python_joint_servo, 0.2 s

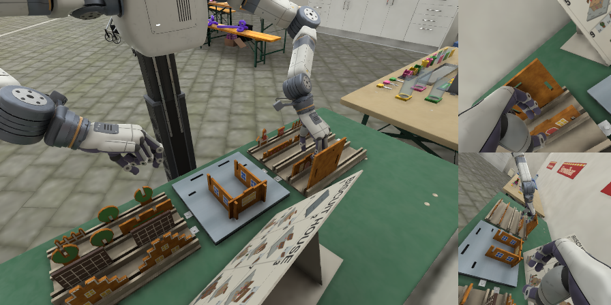R joints -67 111 39 101 155 -39 -90, 478 -285 273, 6 21 -98, 26 94 22, 31, tips 15 24 124, 23 70 126, 6 70 125, -10 40 67, -22 39 60. L joints 51 50 -86 98 22 -51 73, 550 229 98, 0 0 -100, -100 0 0, 31, tips 14 -24 124, 24 -70 125, 6 -70 125, -10 -41 66, -22 -40 59. Torso joints 840. Base. Camera 914 -356 618, -64 44 -63, 59 81 -4
right.servo_j([-1.167, 1.935, 0.681, 1.764, 2.702, -0.687, -1.576])
right.gripper.move(0.031)
right.move_thumb(0.015, 0.024, 0.124)
right.move_index(0.023, 0.070, 0.126)
right.move_middle(0.006, 0.070, 0.125)
right.move_ring(-0.010, 0.040, 0.067)
right.move_little(-0.022, 0.039, 0.060)
left.servo_j([0.898, 0.866, -1.503, 1.714, 0.393, -0.896, 1.269])
left.gripper.move(0.031)
left.move_thumb(0.014, -0.024, 0.124)
left.move_index(0.024, -0.070, 0.125)
left.move_middle(0.006, -0.070, 0.125)
left.move_ring(-0.010, -0.041, 0.066)
left.move_little(-0.022, -0.040, 0.059)
torso.move(0.840)
base.move(0.000, 0.000, 0.000)

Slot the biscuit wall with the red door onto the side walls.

right.servo_j([-1.168, 1.936, 0.682, 1.762, 2.703, -0.688, -1.577])
right.move_thumb(0.015, 0.023, 0.125)
left.servo_j([0.884, 0.853, -1.504, 1.689, 0.377, -0.883, 1.275])
left.gripper.move(0.024)
left.move_thumb(0.015, -0.029, 0.124)
left.move_index(0.024, -0.065, 0.125)
left.move_middle(0.006, -0.065, 0.125)
left.move_little(-0.021, -0.040, 0.058)
